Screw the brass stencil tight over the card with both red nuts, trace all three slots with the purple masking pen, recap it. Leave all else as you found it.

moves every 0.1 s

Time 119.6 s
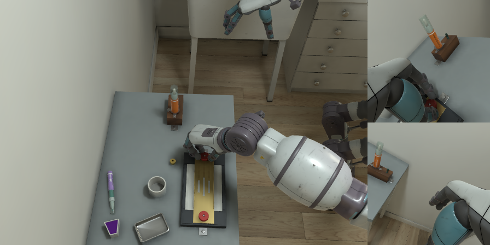C554 R556720498500600500402500521119t521486652i530630654m506630655e599670607 L518754398500600500586500448016t525462653i535426655m508426653e635707322

L500500501500519500500
L500500501500519500500t497465485m500512494
L500500501500519500500e492504502
L500500501500519500500
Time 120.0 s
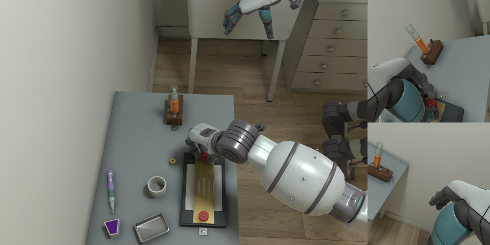C554 R556720498500600500402500521119t521486652i530630654m506630655e599670607 L518754398499600500568500427016t526462653i535425655m508427653e633709323

L500500502500516499500
L500500501500512499500
L500500502500508500500t494466486
L500500502500507500500
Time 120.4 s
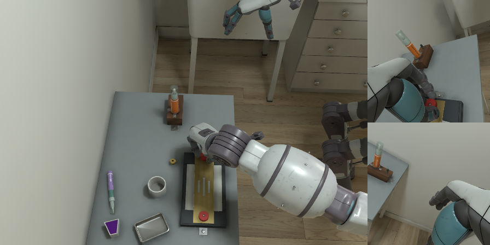C554 R556720498500600501402500521119t521486652i530630654m506630655e599670607 L518754398499600500554500416015t527462653i535425655m508427653e630710325

L500500501500507499500
L500500501500507499500
L500500502500507500500t492466486m500511495
L500500502500507500500
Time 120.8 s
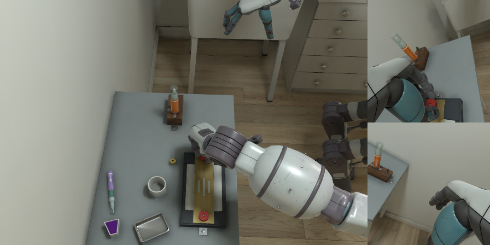C554 R556720498500600500402500521119t521486652i530630654m506630655e599670607 L518754398499600500546501411015t527461653i535425655m508427653e628712325

L500500501500507499500
L499500501500507499500t490467486
L499500502500507499500
L500500502500508499500
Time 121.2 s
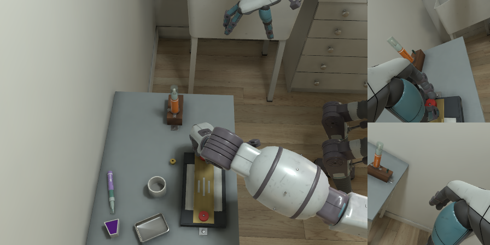C554 R556720498500600500402500521119t521486652i530630654m506630655e599670607 L518754398499600500538501408015t527461653i535426655m507427653e626713326

L500500501500511500500
L499500502500515500500t489467486
L499500502500515499500e484508508
L499500502499512499500
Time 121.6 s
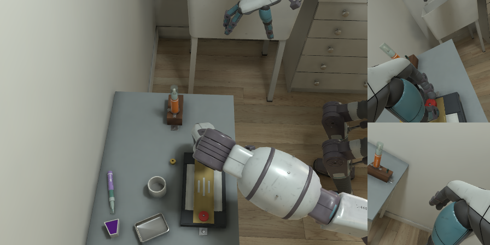C554 R556720498500600501402500521119t521486652i530630654m506630655e599670607 L518754398499600501522501402014t527461653i535425655m507427653e621716328

L500500502499509499500t487467486
L500500501500508499500
L500500501500498500500
hold
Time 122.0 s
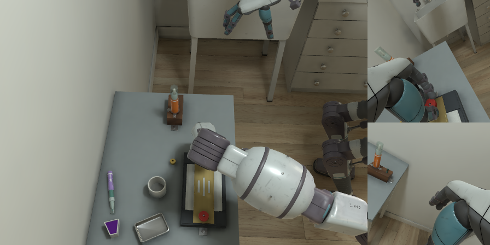C554 R556720498500600500402500521119t521486652i530630654m506630655e599670607 L518754398499600500516500401014t526461653i535426655m507427653e620717329

Lt487467486
Lt489468486m501513493
Lt507470488m500516492
L499501500500500500500i497514495
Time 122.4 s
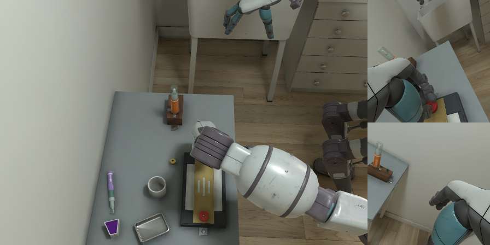C554 R556720498500600500402500521119t521486652i530630654m506630655e599670607 L518752399499600500518500402003t515452650i534431653m508427654e620716329

Lt510473489
hold
hold
L500500500
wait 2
